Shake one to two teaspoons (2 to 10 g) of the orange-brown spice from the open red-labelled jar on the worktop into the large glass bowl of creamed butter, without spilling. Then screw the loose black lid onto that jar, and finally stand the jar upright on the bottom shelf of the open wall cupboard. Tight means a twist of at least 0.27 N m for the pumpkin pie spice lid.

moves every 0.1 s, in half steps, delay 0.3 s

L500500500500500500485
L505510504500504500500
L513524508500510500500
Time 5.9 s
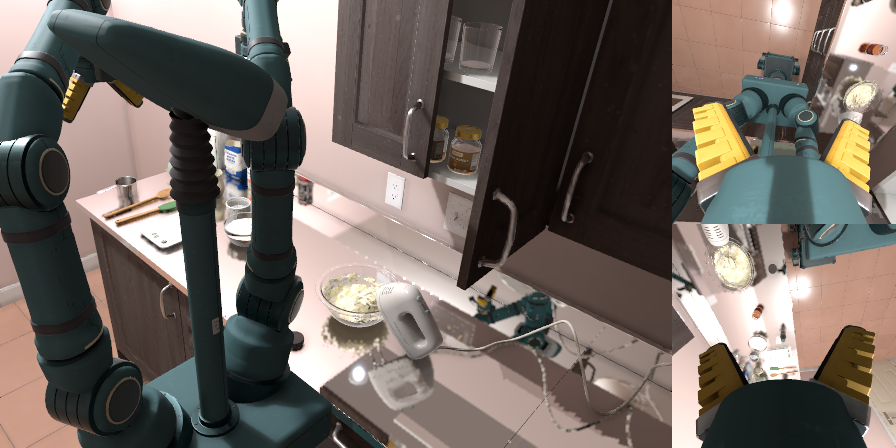C530 R467585527500600500432500427087e481581456 L402585487500600500568500573087e404580415

L525546517500520500500
L538566525500530500500
L544582531500538500500
L545586532500540500500
L547588531500538500500
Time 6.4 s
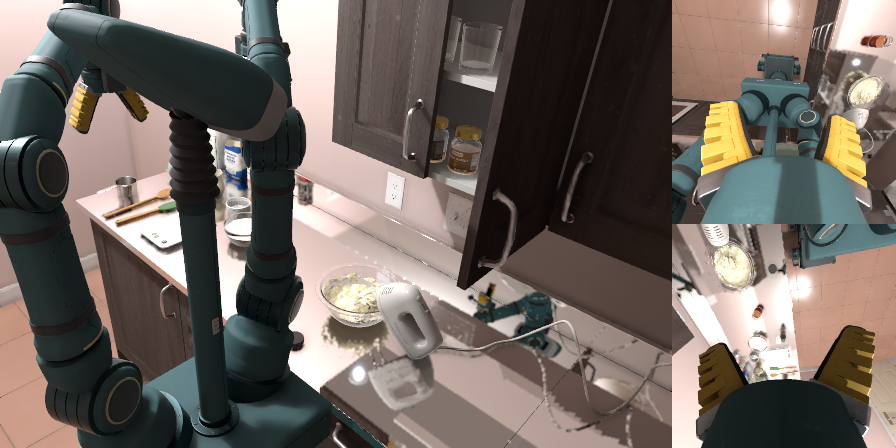C530 R467585527500600500432500427087e481581456 L406592490500600500575500566073e404580414

L548586533502538499500
L548586533502538499500
L545588532500540500500
L544584531500538500500
L545584532502538499500
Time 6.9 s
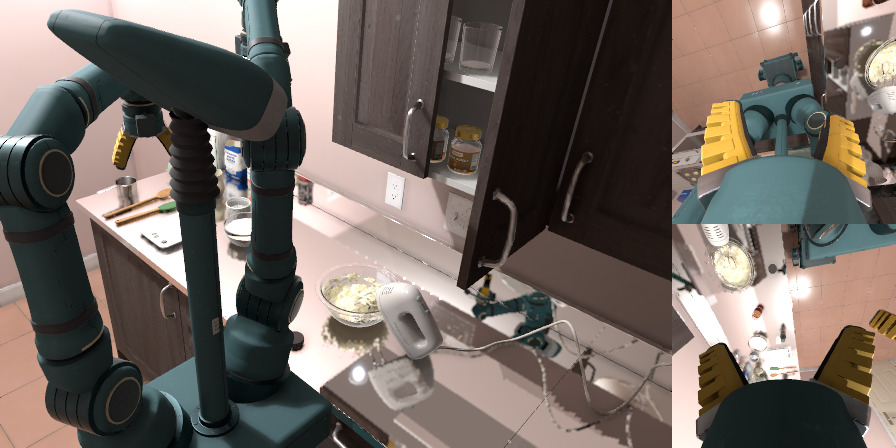C530 R467585527500600500432500427087e481581456 L418614498500600500593500536073e405580415

L545586532502538499500
L545588532500538500500
L545588532500538500500
L548586533502540499500e527512549
L547588531502540499500
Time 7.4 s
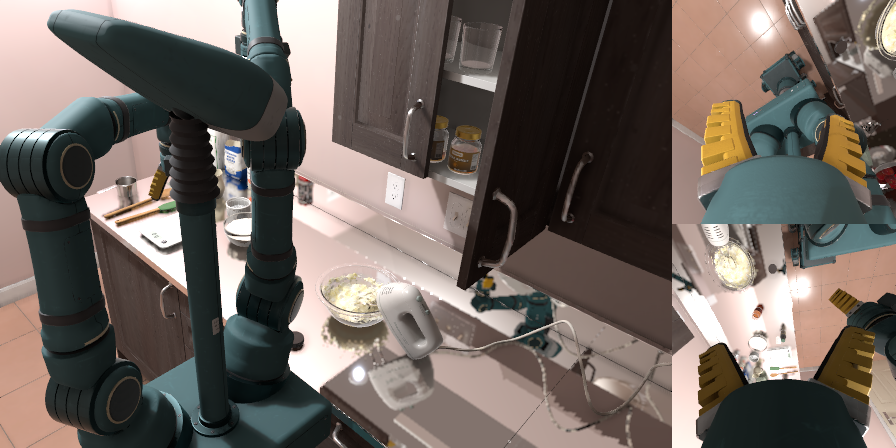C530 R467585527500600500432500427087e481581456 L429637506500600500600500503073e408581424

L549586530500538500500
L550590532500538500500
L548590533502538499500
L549592530502538499500
L551592526502538499500
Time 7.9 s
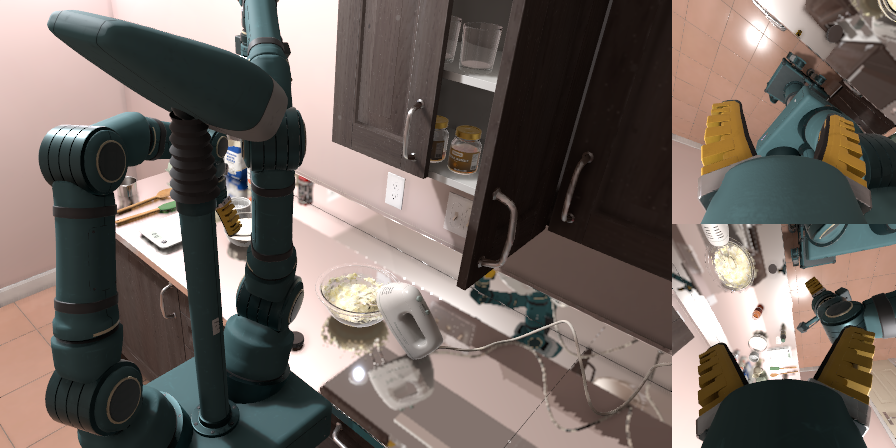C530 R467585527500600500432500427087e481581456 L442660515500600499595500468073e414585438

L554592527500536500500
L553594525500536500500
L554594524502534499500
L555596521502534499500
L557594518502532499500
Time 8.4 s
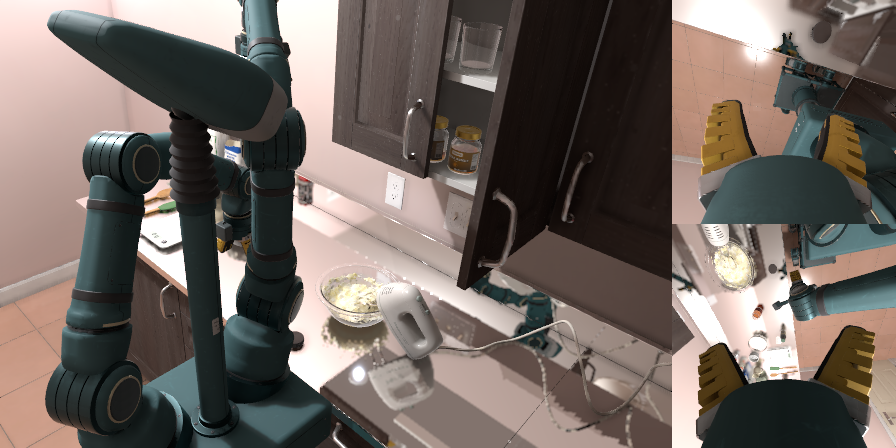C530 R467585527500600500432500427087e481581456 L455684522500600499579500438073e421593455

L559596514502530499500
L560594511502526499500
L558592508500524500500
L559596506500524500500
L559592506502524499500
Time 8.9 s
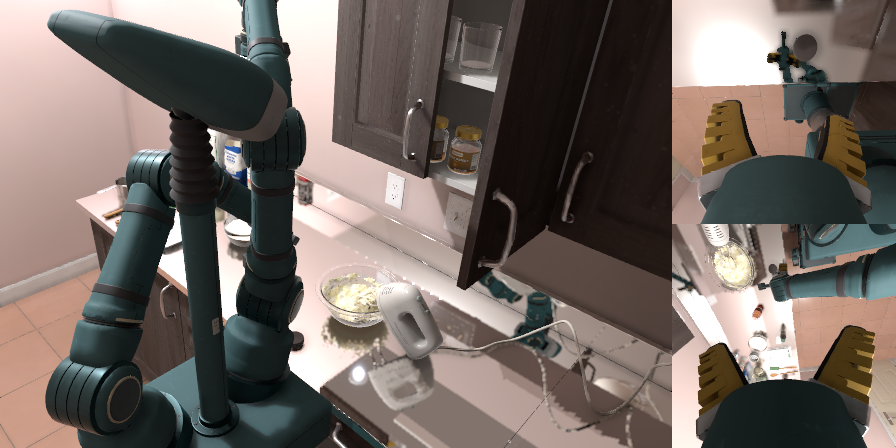C530 R467585527500600500432500427087e481581456 L470709527500600500558500418073e431607470

L551578505502520499500
L537558502502516499500
L521534503
L508514502
hold
